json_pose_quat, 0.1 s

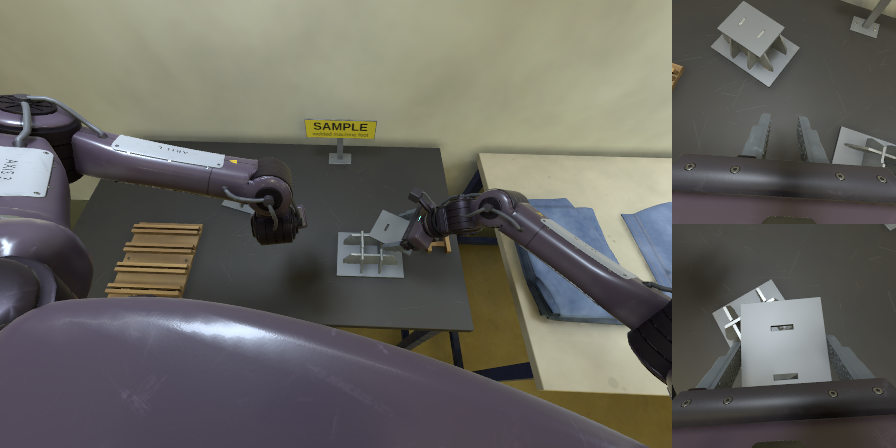R 521 -21 943, 12 56 -82, 98 -21 0, 92. L 435 254 1017, 50 29 -82, 50 -87 0, 30. Base. Camera 121 20 1625, 48 15 -87, 29 -96 0
{"right": {"position": [0.521, -0.021, 0.943], "rotation": [0.188, -0.740, -0.602, -0.233], "gripper": 0.092}, "left": {"position": [0.435, 0.254, 1.017], "rotation": [0.080, -0.922, -0.245, -0.291], "gripper": 0.030}, "base": [0.000, 0.000, 0.000]}

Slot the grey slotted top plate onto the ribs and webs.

{"right": {"position": [0.512, -0.002, 0.946], "rotation": [0.204, -0.690, -0.659, -0.221], "gripper": 0.082}, "left": {"position": [0.435, 0.255, 1.017], "rotation": [0.079, -0.922, -0.243, -0.290]}}
